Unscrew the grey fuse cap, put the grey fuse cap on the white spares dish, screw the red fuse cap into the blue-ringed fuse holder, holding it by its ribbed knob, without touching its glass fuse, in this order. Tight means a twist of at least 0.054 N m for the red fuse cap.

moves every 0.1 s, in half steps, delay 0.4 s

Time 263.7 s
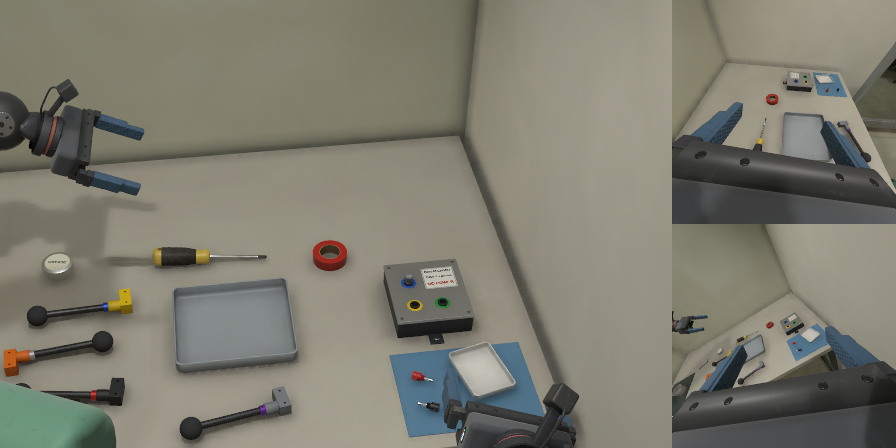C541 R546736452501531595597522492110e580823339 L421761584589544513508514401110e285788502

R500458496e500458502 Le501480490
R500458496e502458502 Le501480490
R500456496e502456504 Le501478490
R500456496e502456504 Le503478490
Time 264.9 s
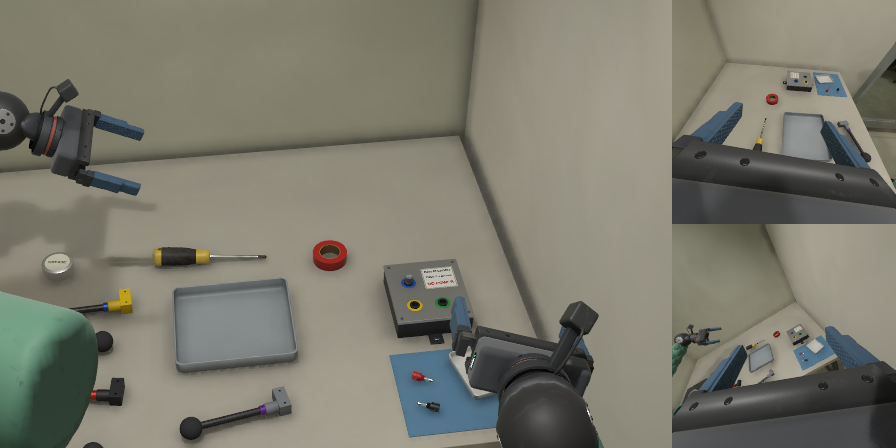C541 R546707452501531595597522492110e581793340 L421761584589544513508513401110e286775494

R498462496e498462500 Le505476490
R498462496e498460500 Le505474490
R500464496e496464498 Le505476490
R500464496e496462496 Le505474490
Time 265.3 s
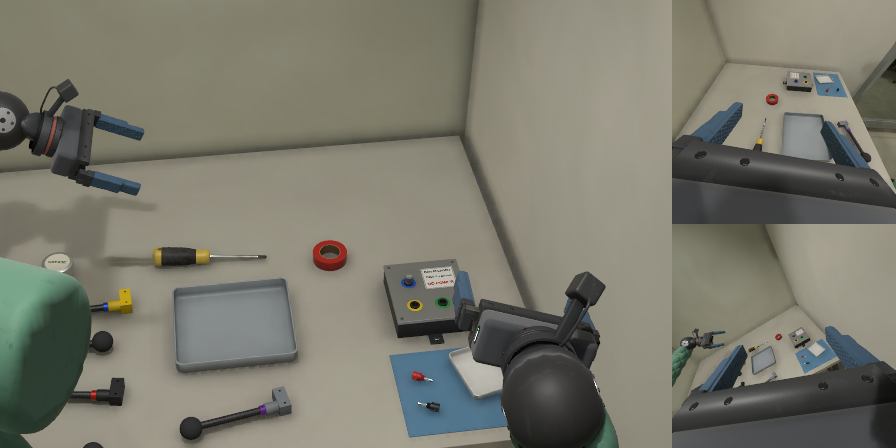C541 R546698452501531595597522492110e581784340 L421761584589544513508514401110e287770491

R500466496e494464495 Le505474492
R500470496e496468498 Le507478493
R500472496e498472500 Le507482495
R500472496e500472502 Le504484496
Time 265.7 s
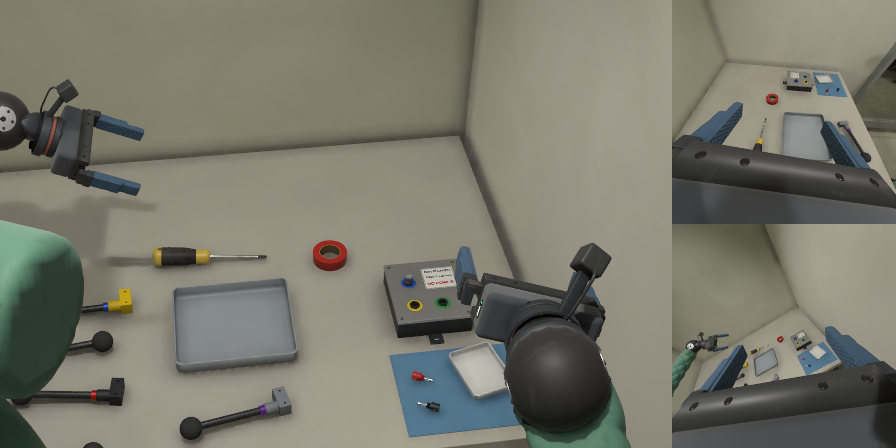C541 R546689452501531595597522492110e581776339 L421761584589544513508513401110e288764488

R500474496e500474502 Le504484496
R500476496e500476502 Le504486496
R500480496e500480500 Le504488498
R500484496e500484500 Le504490498
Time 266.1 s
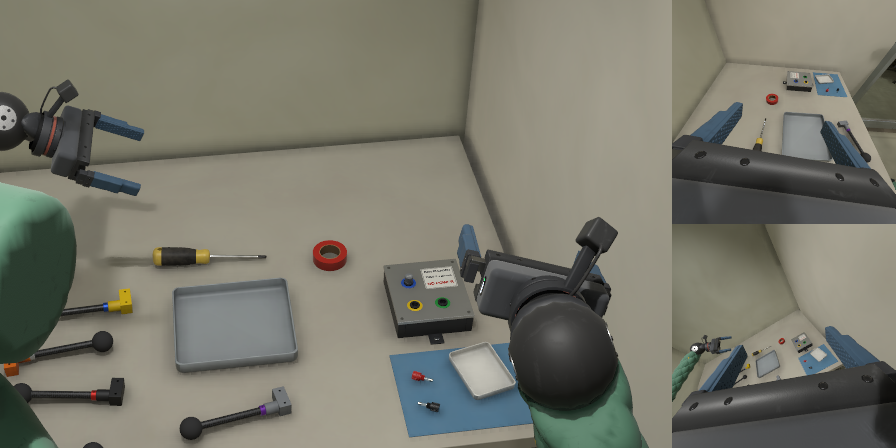C541 R546683452501531595597522492110e580769339 L421761584589544513508513401110e289760486

R500486496e500486502
R500488496e500488502 L500498498
R500490496e500490502
R500494496e500494502
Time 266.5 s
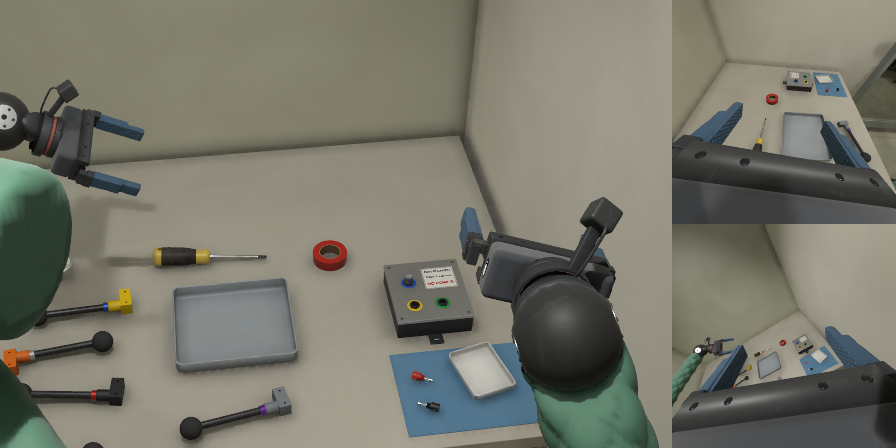C541 R546678452501531595597522492110e580764339 L421761584589544513508513401110e289758485

R498496496e500496502 L498498496
hold
R500500496
hold
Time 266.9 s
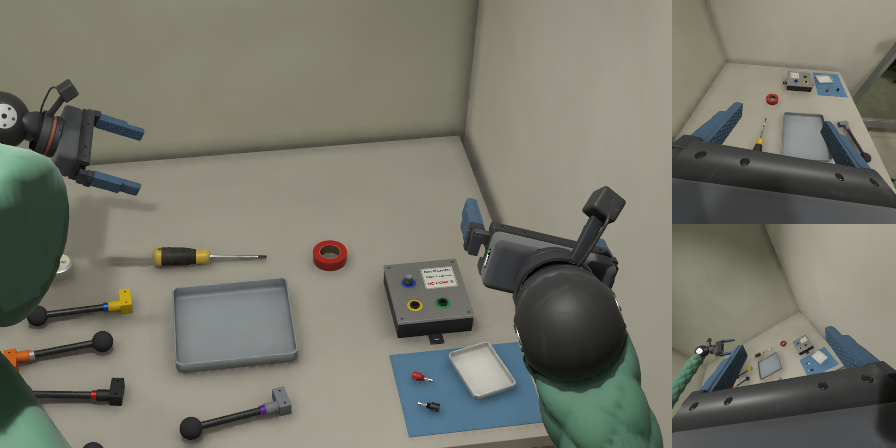C541 R546675452501531595597522492110e580762339 L421761584589544513508514401110e290756484

hold
hold
L512504497508502505490
L530510497517506512480
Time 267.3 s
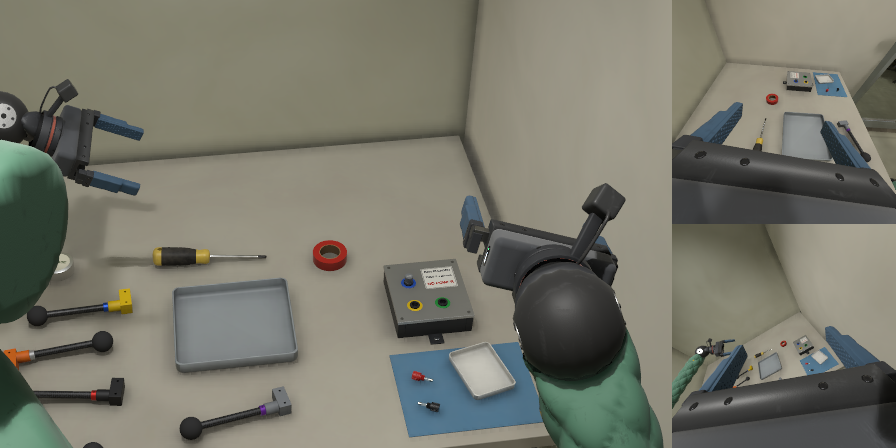C541 R546675452501531595597522492110e580762339 L421761584589544513508513401110e290756484

L555518497530514521500
L573526497541520530482
L583528498545524534500e539470572
L583528496545524534500e560504560
L587530494547528537490e594554543
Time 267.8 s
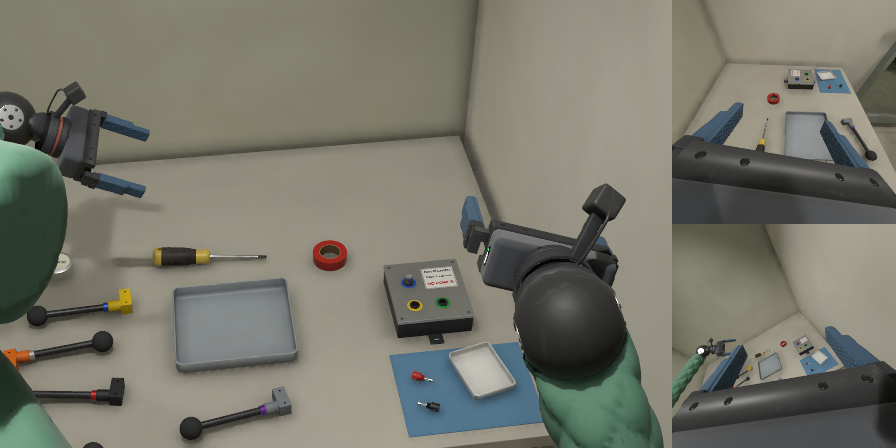C541 R546675452501531595597522492110e580762339 L425762584587547514505520402098e290755487

L591532495544532538500e624588528
L597534497544534542490e642592524
L603536496544538546500e639556540
L605536496542542548489e623516556
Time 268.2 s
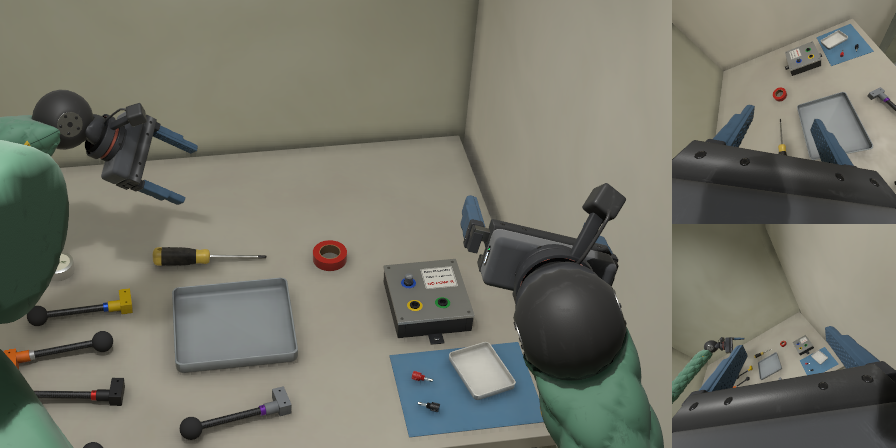C541 R546675452501531595597522492110e580762339 L444770584574564519476552418071e305755502

L607536496539548550500e627502561
L603538498533548549494e625490558
L607538496529552549500e629478559
L607540496523554548496e633472553
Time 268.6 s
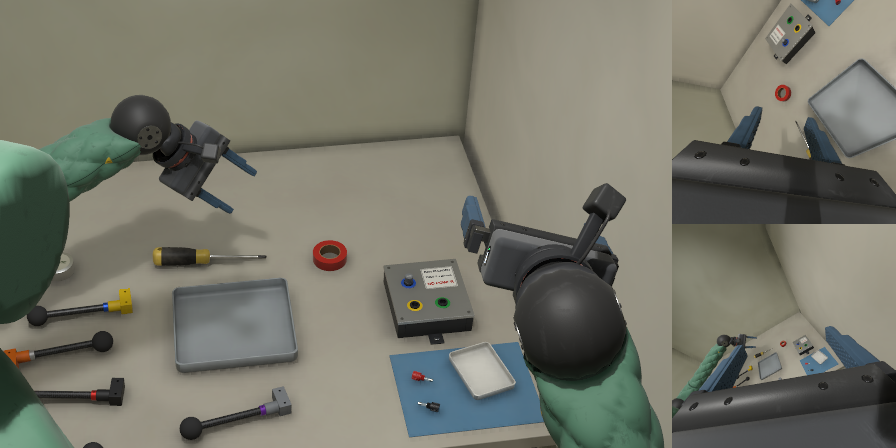C541 R546675452501531595597522492110e580762339 L466778584556579524437560450050e334767511

L607546496515556548500e640470546
L607550498506560545496e645468536
L601556498494562540500e644468524
L597558497487564533500e648468512
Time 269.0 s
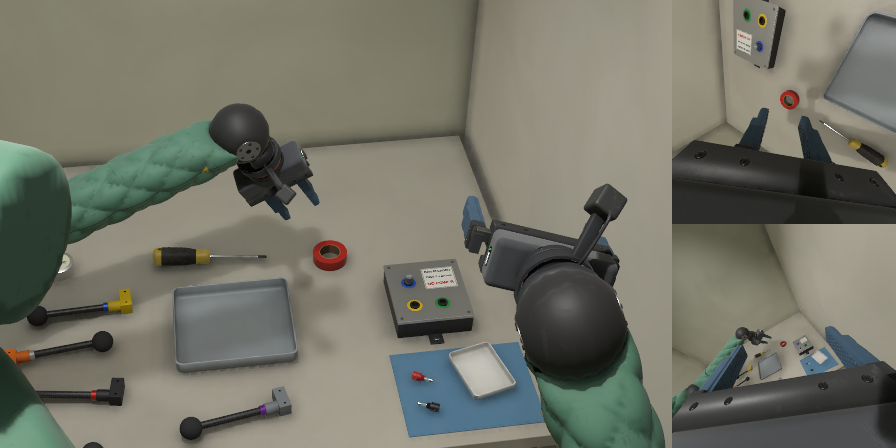C541 R546675452501531595597522492110e580762339 L490787584534590527407537494039e362763523

L593562497483564529500
L581562498482558522500
L563558496484548517500
L540550498491536511500
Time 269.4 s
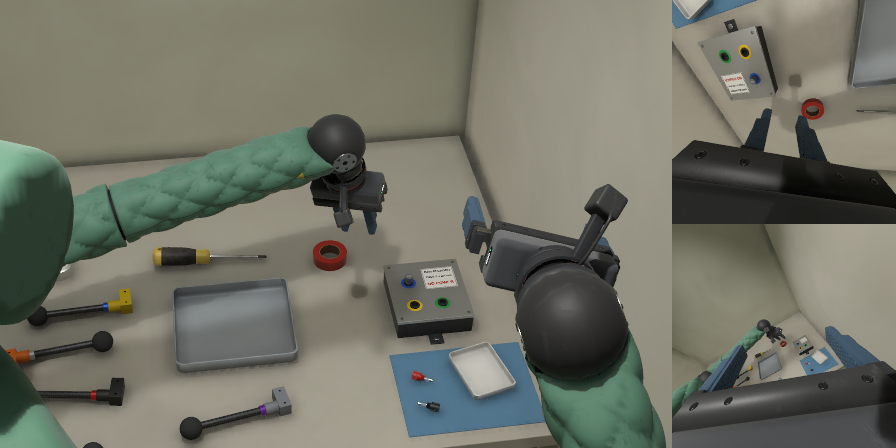C541 R546675452501531595597522492110e581762339 L514799584514598517409506540035e394756529

L518536500495522506500
L506522499498512500500
L498510498
R496500500
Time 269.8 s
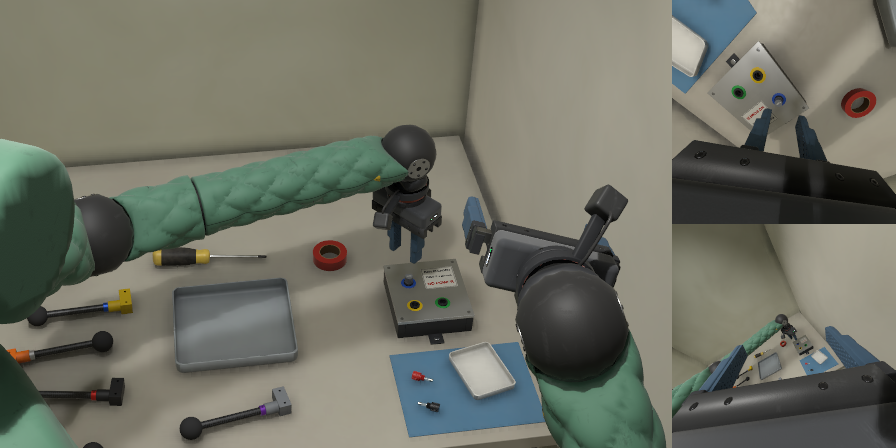C541 R546675451501531595597522492110e580762339 L530812584501600502431500573035e418750528

L498500500
L500500500500500500500
hold
L498500498500500500488
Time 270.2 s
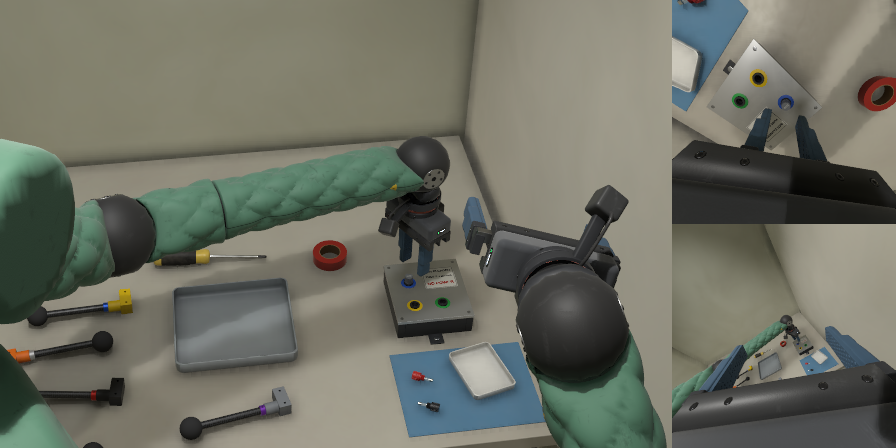C541 R546675451501531595597522492110e580762339 L532816584500600500438500578035e420750527

L492508497
L490516495
L489524493
L489528493e503516488
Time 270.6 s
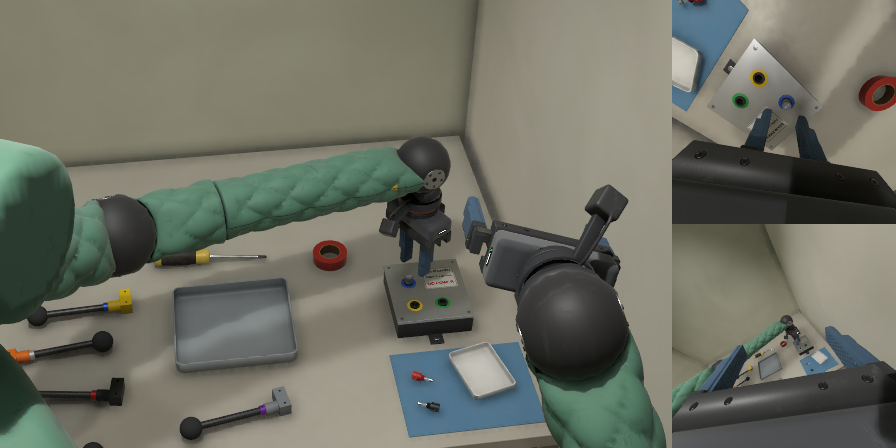C541 R546675451501531595597522492110e580762339 L532816584500600500438500578035e420750527

L492526495
L496518496
L498508500502500500500
hold
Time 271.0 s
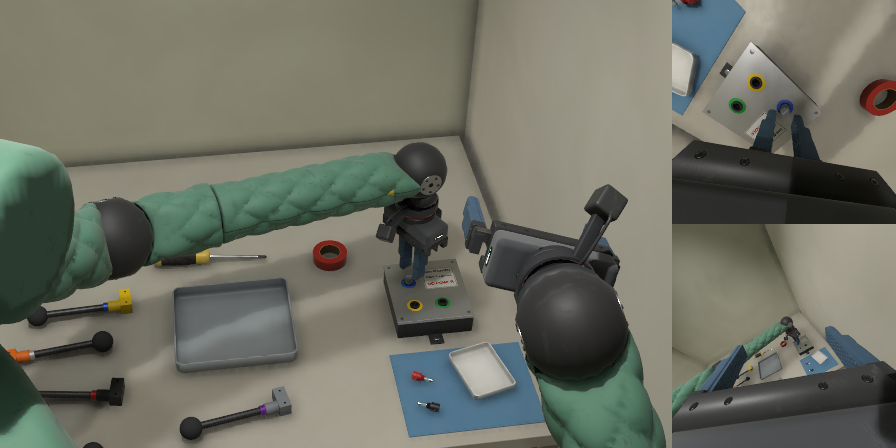C541 R546675451501531595597522492110e580762339 L531819583500600500438500578023e419751526

hold
L498498500500500500484
hold
L498500498
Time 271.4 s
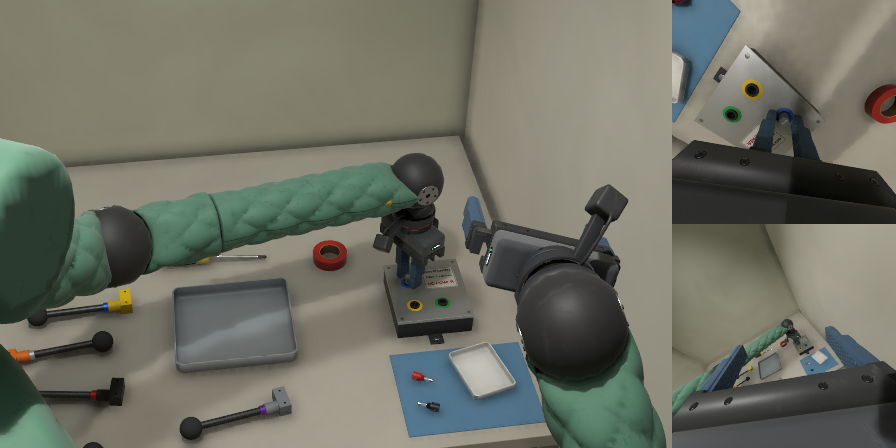C541 R546675451501531595597522492110e580762339 L530824583500600500438500578023e419753525

hold
hold
hold
hold
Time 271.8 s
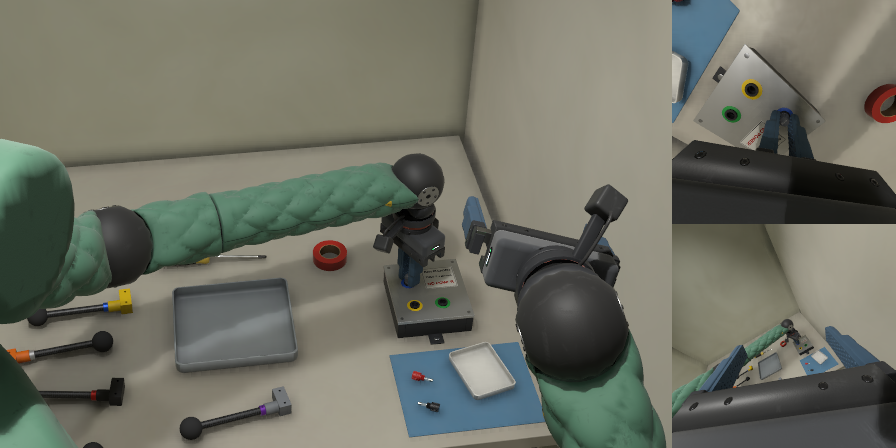C541 R546675451501531595597522492110e580762339 L530823583500600500438499578013e419753525

hold
L496500498
L494500497
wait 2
R496500498 L496500498500456500500
L496500498500410500500e516516483
L496500498498394500500
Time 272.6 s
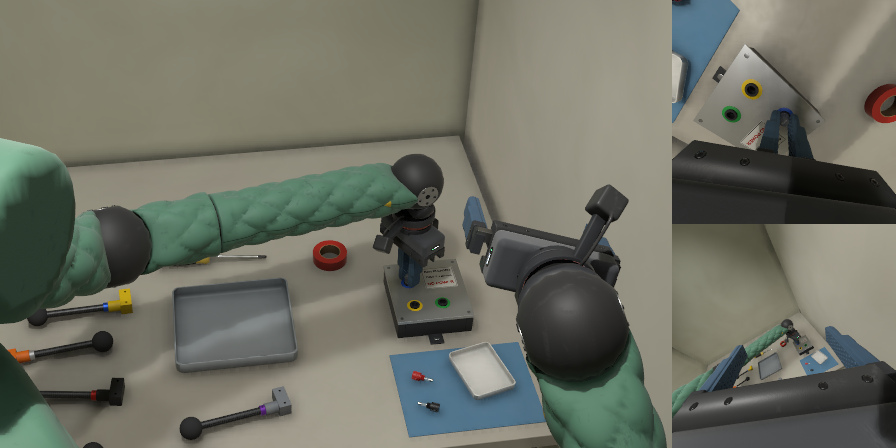C541 R546675451501531595597522492110e580762339 L530823583500600501438500578013e418753525

L496500498498390500500
L496500498500394500500e516522477
L496500498500394500500
L496500498500392498500
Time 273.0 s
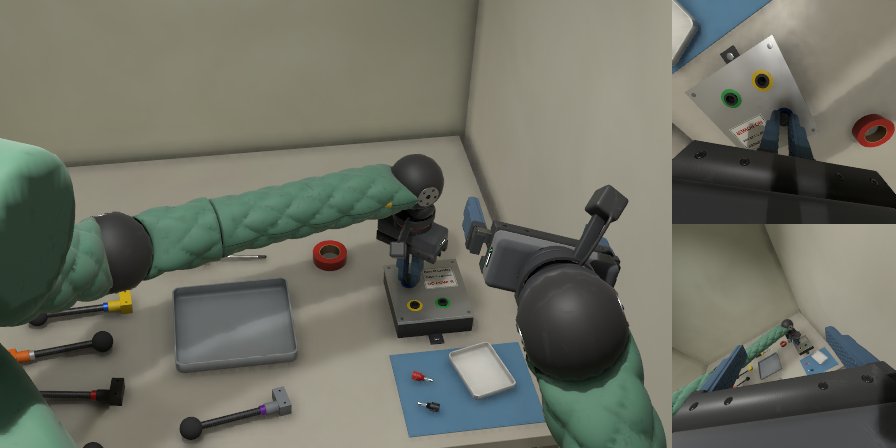C541 R546675451501531595597522492110e580762339 L530823583500600500406500535013e419756523

L496500498500392498500e518520476
L496500498500390500500
L496500498500390500500e525518472
L496500498500392498500
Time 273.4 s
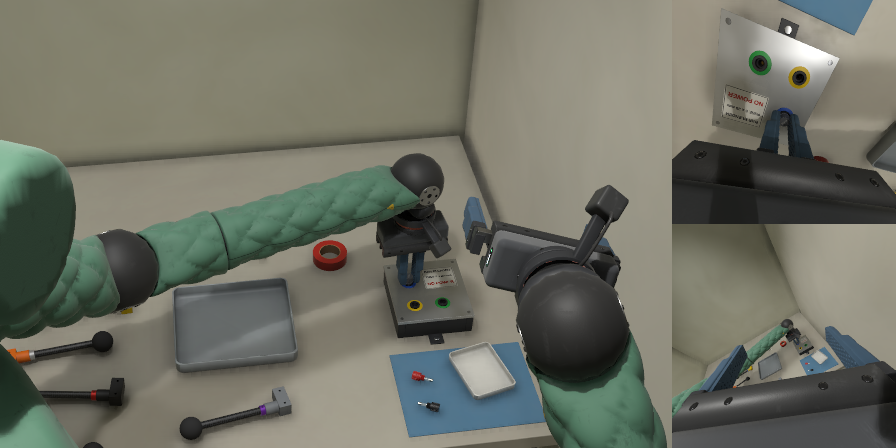C541 R546675451501531595597522492110e581762339 L530823583500600500406500466013e421760520

L496500498500392500500
L496500498500394500500e527516472
L498500498500392500500
L498500498500392498500e529516473
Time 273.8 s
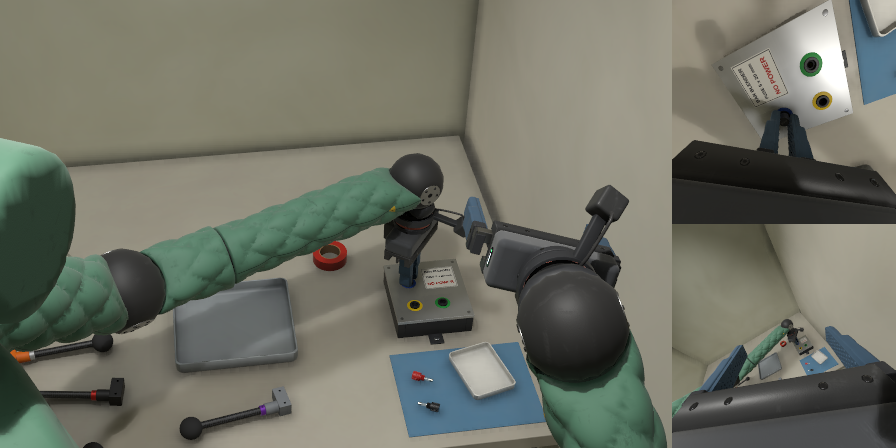C541 R546675451501531595597522492110e580762339 L530823583500600501472501404013e424765513

L498500500500392498500
L496500500500394500500e531512473
L496500500500394500500
L496500500502392500500
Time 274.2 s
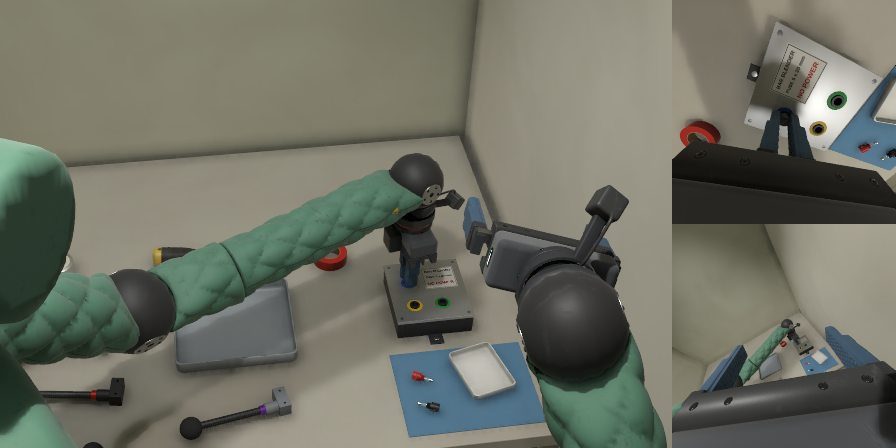C541 R546675451501531595597522492110e580762339 L530823583500600500551500414013e428770507

L496500500502394500500
L496500500500392500500e515496493
L496500500500396500500e506492505
L496500500500394500500e504492504
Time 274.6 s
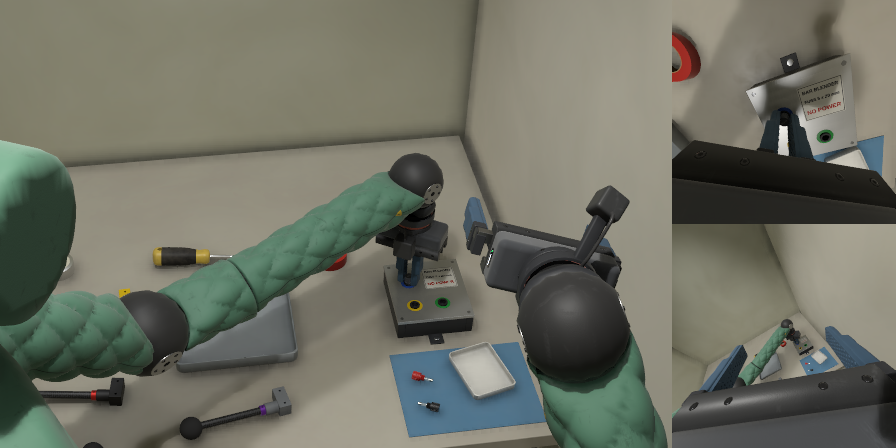C541 R546675451501531595597522492110e581762339 L530823582500600500598500478013e433773501

L496500500500392500500e504494504
L496500500500394500500e504494504
L494500499500394500500e504494502
L494500499500394500500e506492503
